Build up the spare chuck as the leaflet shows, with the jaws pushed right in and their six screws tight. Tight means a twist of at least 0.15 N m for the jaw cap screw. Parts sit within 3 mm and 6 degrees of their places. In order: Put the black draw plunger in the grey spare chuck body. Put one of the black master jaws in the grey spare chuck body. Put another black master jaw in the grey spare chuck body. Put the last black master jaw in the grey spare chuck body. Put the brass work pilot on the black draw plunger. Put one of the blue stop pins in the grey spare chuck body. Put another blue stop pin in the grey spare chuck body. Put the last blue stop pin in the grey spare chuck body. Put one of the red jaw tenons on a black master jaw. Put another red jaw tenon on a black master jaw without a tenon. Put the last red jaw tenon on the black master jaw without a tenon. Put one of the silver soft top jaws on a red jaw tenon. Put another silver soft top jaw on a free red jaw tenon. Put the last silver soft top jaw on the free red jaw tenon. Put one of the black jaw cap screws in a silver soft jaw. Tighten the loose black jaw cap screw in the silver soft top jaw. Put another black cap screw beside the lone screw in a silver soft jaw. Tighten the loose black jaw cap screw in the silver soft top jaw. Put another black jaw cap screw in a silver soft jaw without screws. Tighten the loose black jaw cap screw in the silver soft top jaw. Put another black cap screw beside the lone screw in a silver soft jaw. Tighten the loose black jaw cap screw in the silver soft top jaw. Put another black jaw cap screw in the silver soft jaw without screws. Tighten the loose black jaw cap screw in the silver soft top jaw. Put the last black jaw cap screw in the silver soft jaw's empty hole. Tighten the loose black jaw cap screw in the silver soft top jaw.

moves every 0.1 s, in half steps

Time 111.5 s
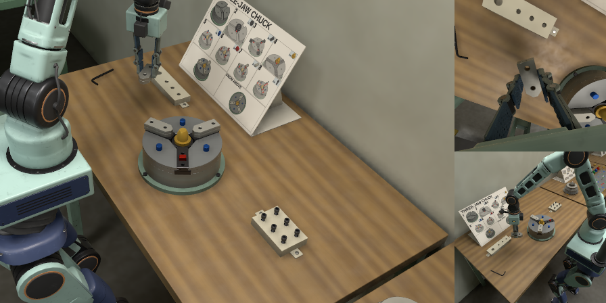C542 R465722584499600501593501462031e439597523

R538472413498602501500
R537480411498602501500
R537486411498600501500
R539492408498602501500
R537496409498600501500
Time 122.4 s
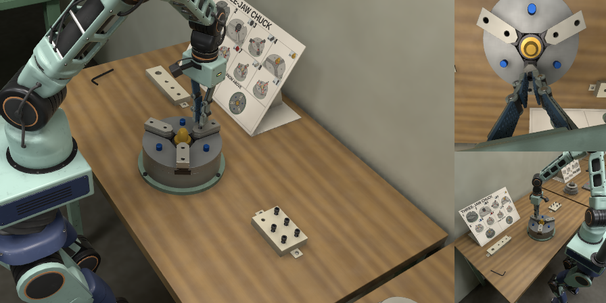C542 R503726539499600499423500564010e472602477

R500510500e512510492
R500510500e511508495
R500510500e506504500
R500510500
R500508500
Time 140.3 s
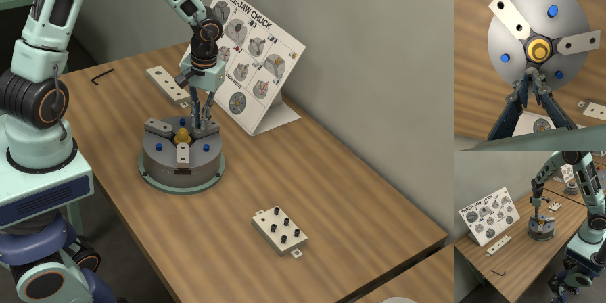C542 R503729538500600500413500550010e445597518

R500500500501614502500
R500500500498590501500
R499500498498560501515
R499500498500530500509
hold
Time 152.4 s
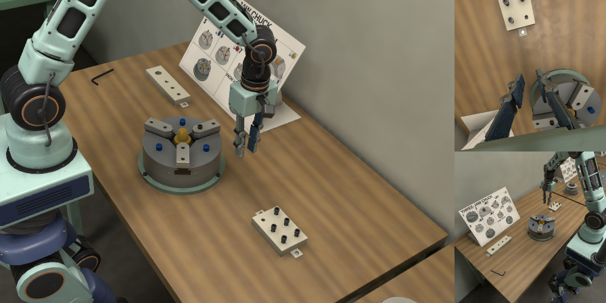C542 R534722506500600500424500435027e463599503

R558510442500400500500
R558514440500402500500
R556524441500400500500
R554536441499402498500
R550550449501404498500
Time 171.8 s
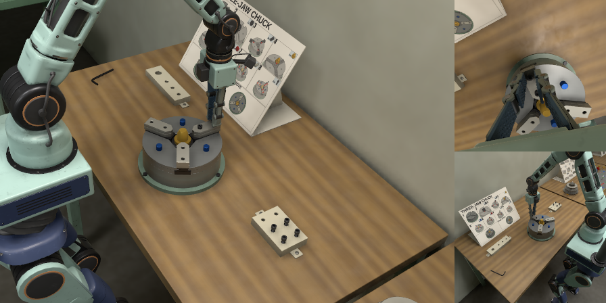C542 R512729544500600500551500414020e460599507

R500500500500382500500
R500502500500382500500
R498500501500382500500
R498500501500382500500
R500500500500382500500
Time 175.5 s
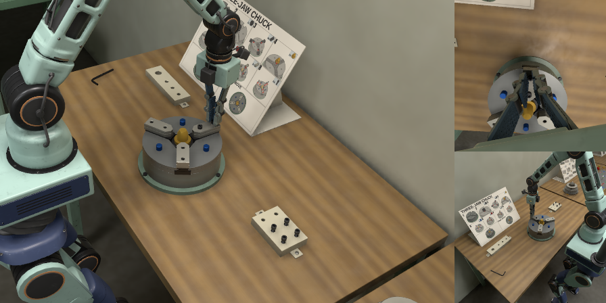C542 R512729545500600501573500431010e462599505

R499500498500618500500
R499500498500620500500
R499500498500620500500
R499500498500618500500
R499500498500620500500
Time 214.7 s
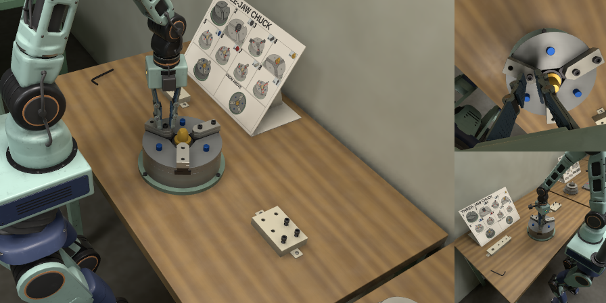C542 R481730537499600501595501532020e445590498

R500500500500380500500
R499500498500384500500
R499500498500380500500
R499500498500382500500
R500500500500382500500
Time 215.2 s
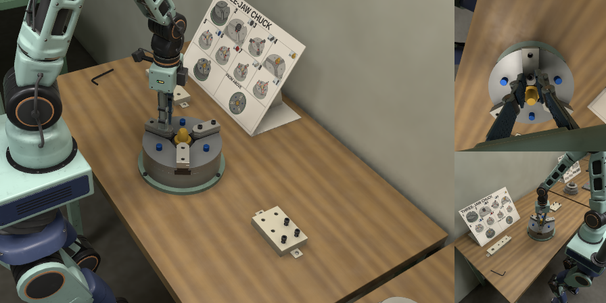C542 R481730537499600500512500599020e449590495

R500500500500386500500e508502492
R500500500500412500500
R500500500500442500480
R500500500500472500500
hold
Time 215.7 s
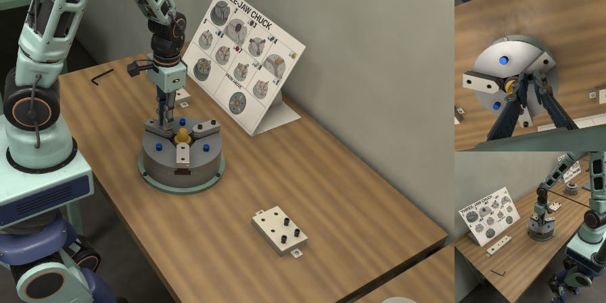C542 R481730537499600499445500583011e450591493

R500500500500500500500
hold
hold
R500500500500532500500
R500500500500568500500
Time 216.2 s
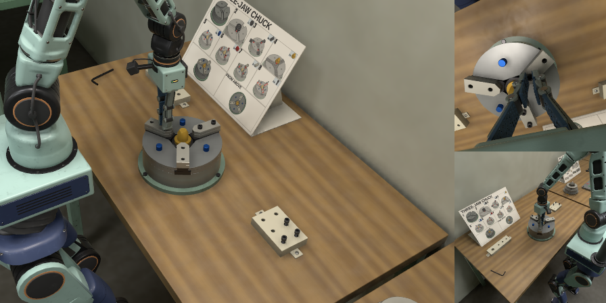C542 R481730537499600499459500591010e450591493

R500500500500594500500
R500500500500608500500
R500500500500612500500
R500500500500616500500
R502500499500616500500
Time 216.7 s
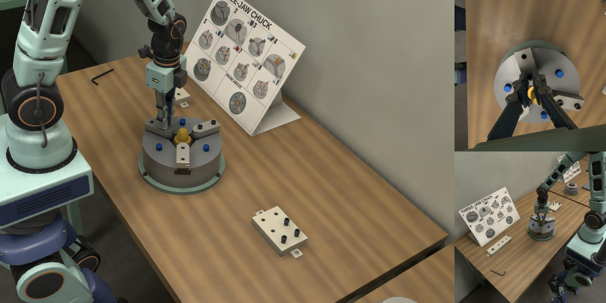C542 R481730537499600500557500582010e447590497

R502500499500614500500
R502500499500616500500
R502500499500616500500
R502500499498616501500
R502500499498614501500
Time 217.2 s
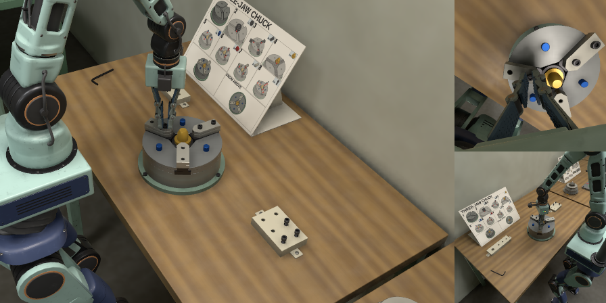C542 R481730537499600500599501488010e443590500

R502500499500616500500
R502500499500616500500
R502500499500616500500
R502500499499616498500
R502500499499616498500
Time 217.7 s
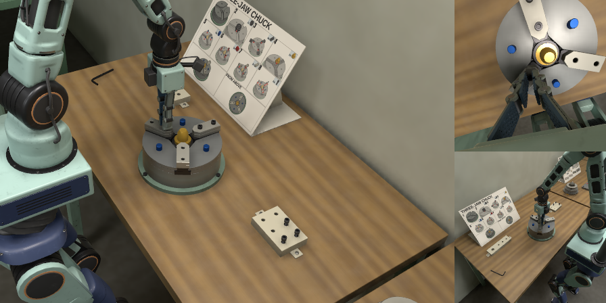C542 R481730537500600500535500406010e440590503

R502500499500616500500
R502500499500616500500
R502500499500616500500
R501500498500616500500
R501500498500614500500
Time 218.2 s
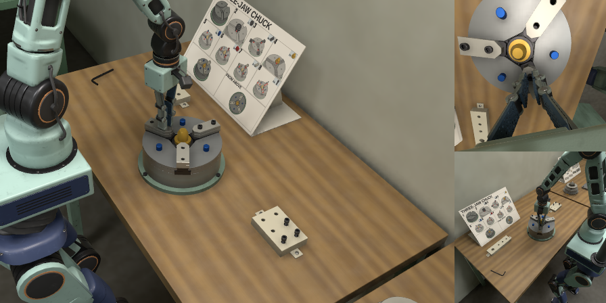C542 R481730537500600500434500425010e437590507

R501500498500614500500
R502500499499616498500
R502500499499614498500
R502500499500614500500
R502500499500602500500
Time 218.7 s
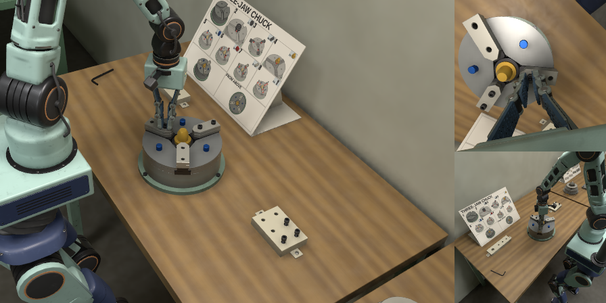C542 R481730537499600500402499522010e434591511

R502500499500588500500
R502500499500568500500
R502500499498552501500
R502500499498536499500
R502500499499526498500
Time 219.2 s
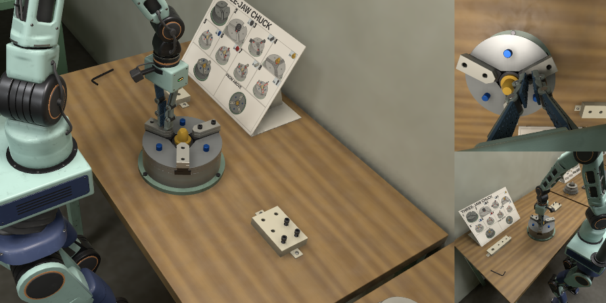C542 R481730537499600499426500567010e432591514

R502500499500520500500
R502500499500516500500
R501500498500512500500
R501500498499508498500
R501500498500506500500
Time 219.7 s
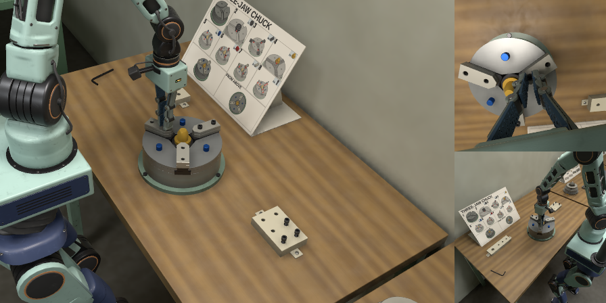C542 R481730537499600500434500575011e431592515

R502500499500504500500
R502500499500504500500
R502500499499504498500
hold
hold
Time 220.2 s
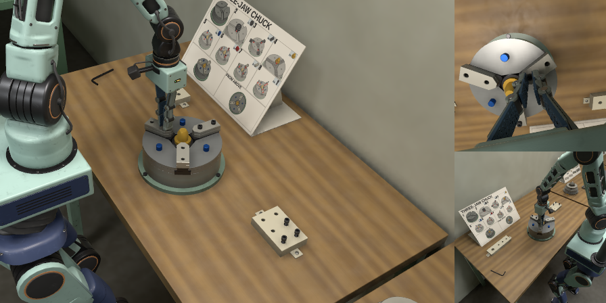C542 R481730537499600500436500577011e431592515

R501500498500500500515
R501500498500500500509
hold
hold
R500496500
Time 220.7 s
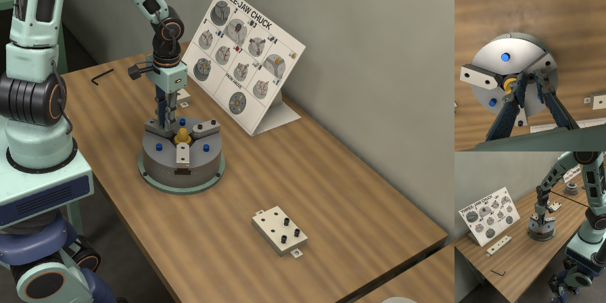C542 R481730537499600500437500577020e431592515

R505478496500490500500
R517456487500476500500
R546452464500454500500
R575458443498434501507
R593472430498418501500
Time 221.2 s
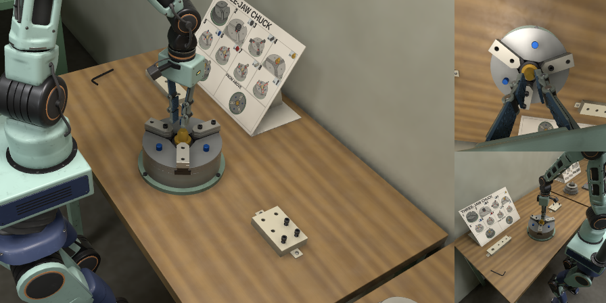C542 R493720528499600500411500547024e433589506

R598482427500408500500
R601490422500400500500
R599494424499398498500
R598496427499396498500
R597500425499394498500
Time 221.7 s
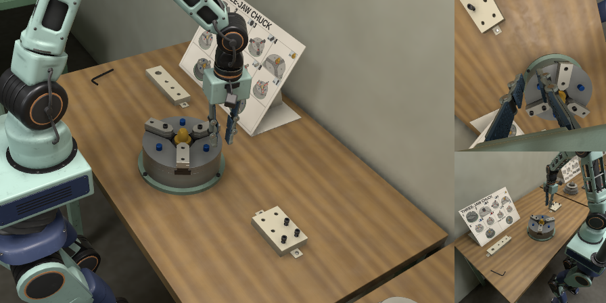C542 R519717508499600500410500456027e449592504

R597504425499392498500
R594508428499394498500
R594516428499396498500
R596526427499396498500
R593540430499398498500
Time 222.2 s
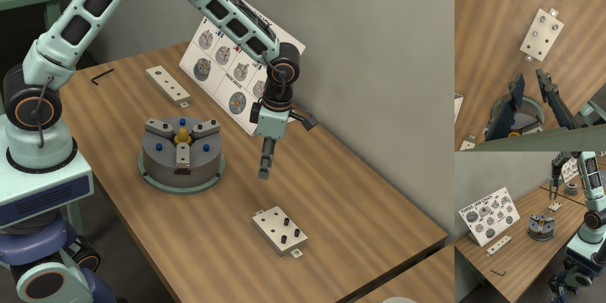C542 R545722488499600500487500401027e471602495

R587554434499404498500
R570574447499414498500
R550588463501426498500
R526578482501446498500
R510556493499466496500
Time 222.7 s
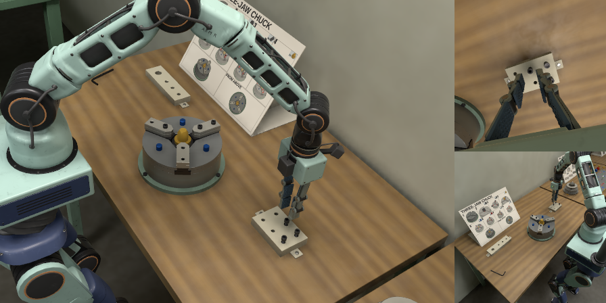C542 R559741477499600501551502414027e489618484

R502530501499482496500
hold
R500500500
hold
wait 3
R498502501
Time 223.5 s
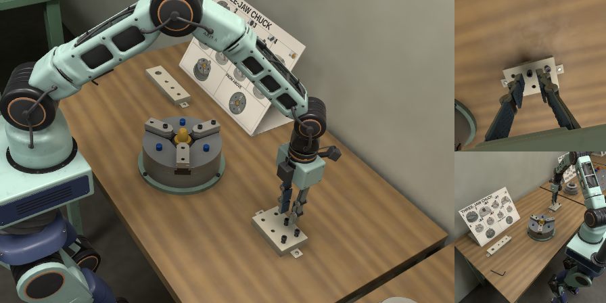C542 R559744477500600501555501417027e490620483

hold
hold
hold
R501510502500500500503
R501518502500500500493
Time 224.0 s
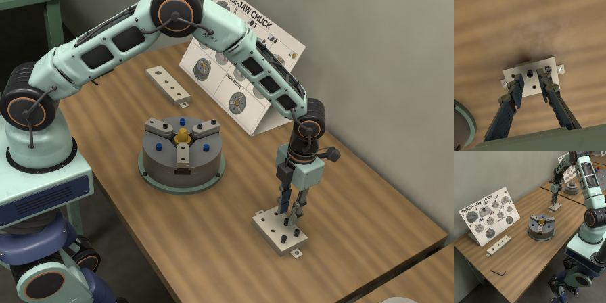C542 R559745477500600501555501416030e491620483

R501522502
R500518500
R500510500
hold
hold
R500500500500500500480
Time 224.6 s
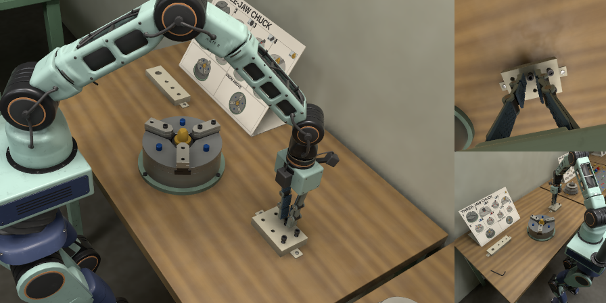C542 R559748477500600501555501416020e492622483

hold
hold
hold
hold
hold
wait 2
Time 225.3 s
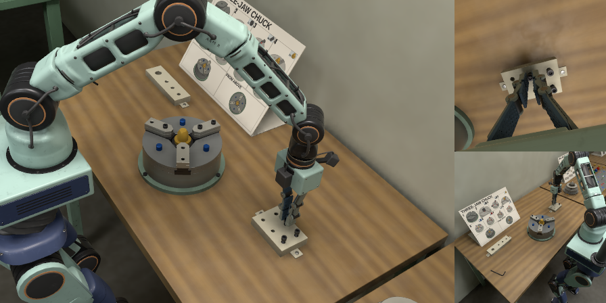C542 R559748477500600501555501416010e492622483

R500474500
R498446501500494500500
R491416507500470500500
R480402516498440501500
R459400530498420501500
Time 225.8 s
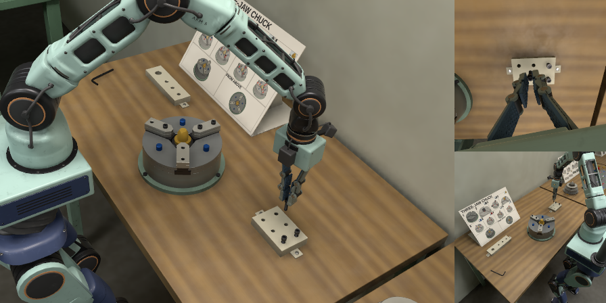C542 R556730480501600500578500437010e484613482

R438412545501408502500
R424432555501402502500
R417450561501400502500
R414466564499400502500
R414476564499398502500
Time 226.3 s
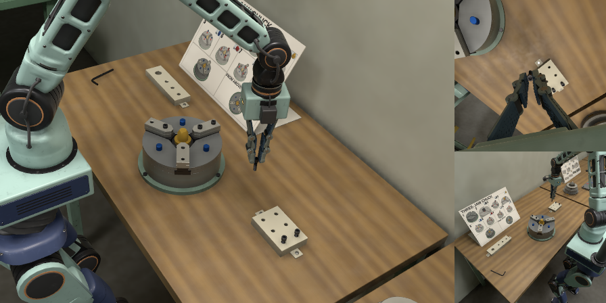C542 R535714495500600500597500524010e465597481

R416484563501398502500
R414490564501398502500
R414494564501400502500
R414498564501398502500
R413500562501398502500
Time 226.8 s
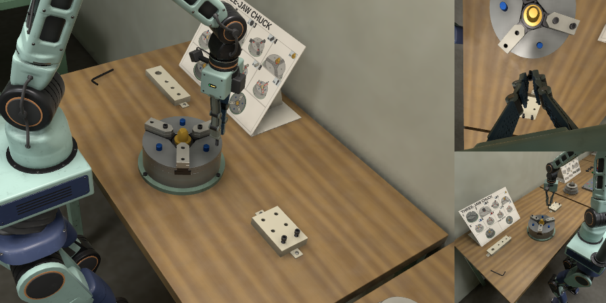C542 R512712512500600500536500593010e450590483

R415502561501400502500
R412504564501400502500
R414504564499404502500
R435504549501428502500
R455504533501450502500
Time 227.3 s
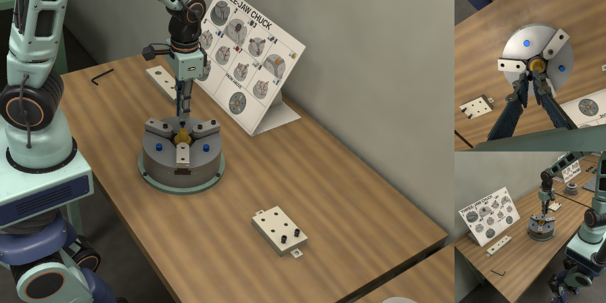C542 R491713527500600499457501590010e439587486

R465504524501464502500
R466504526501466502500
R466504526501466502500e506502490
R457508533501458502500e521504478
R442516543502444501500e536508473
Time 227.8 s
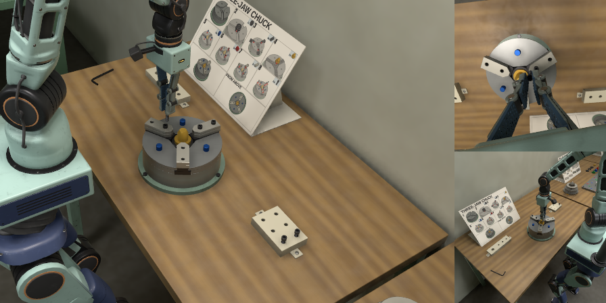C542 R480715535499600499427500569010e440587484

R435522549502440499500e550514480
R448530537500452500500e561518489
R471530523501470502500e555518495
R488518510502486501500e531512498
Re508502498
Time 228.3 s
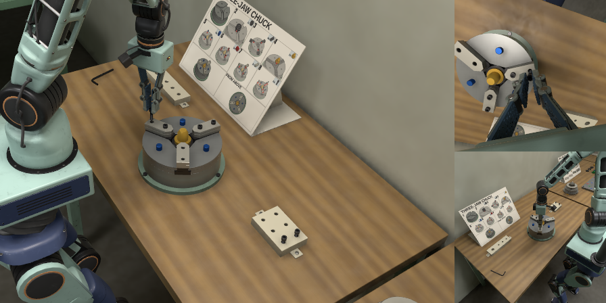C542 R471721542500600499409500542010e452591482

hold
hold
hold
hold
R502502499
R502506499e516508498
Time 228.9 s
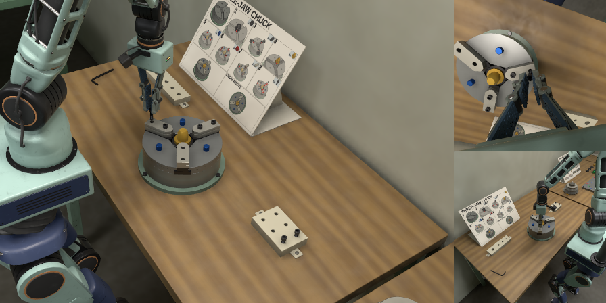C542 R471721542500600499409500542010e452590481

R502510499e524512495
R502510499e522512496
R500510500e520510497
R500510500e518510499
R500510500e518510499
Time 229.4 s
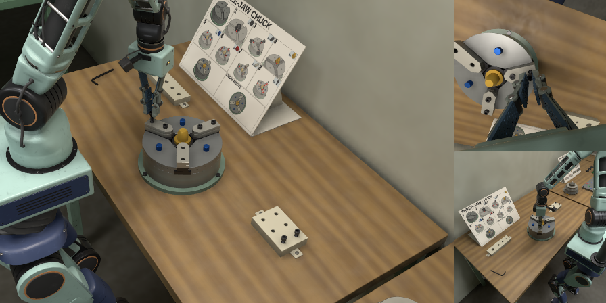C542 R471724542500600499409500542010e458593480

R500510500e518510499
R500510500
R500510500
R500510500
R498510501
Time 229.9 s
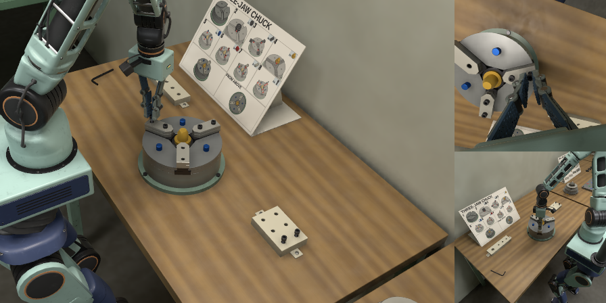C542 R471727542500600499409500542010e461595480

R498510499
R499510498
R500510500
R501510502
hold
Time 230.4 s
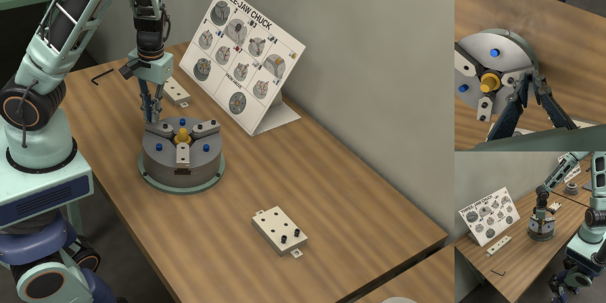C542 R471729541500600499409500542010e463596482

R500500500
hold
hold
hold
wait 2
R502500499500532500500
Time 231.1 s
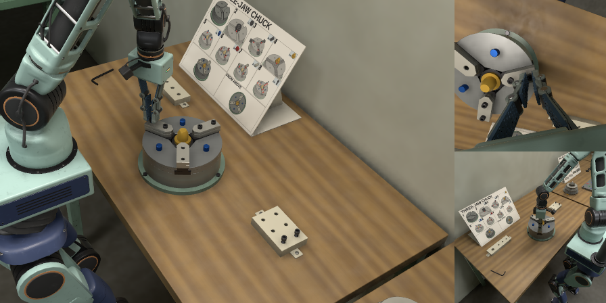C542 R471729541500600499411500545010e463596482

R502500499500568500500
R500500500500594500500
R500500500500612500500
R500500500500618500500
R500500500500616500500
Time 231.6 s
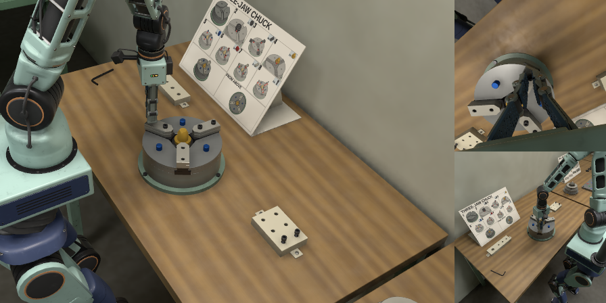C542 R471729542499600500486500599010e455592488

R500500500498616501500
R500500500498618501500
R502500499500618500500
R502500499499618498500
R502500499498618499500
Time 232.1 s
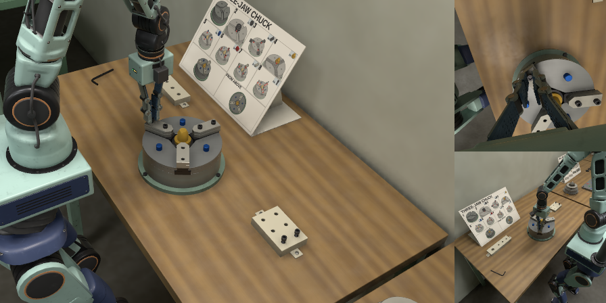C542 R471729542499600500583501556010e448590493

R502500499500618500500
R502500499500618500500
R502500499500620500500
R502500499500618500500
R502500499500620500500
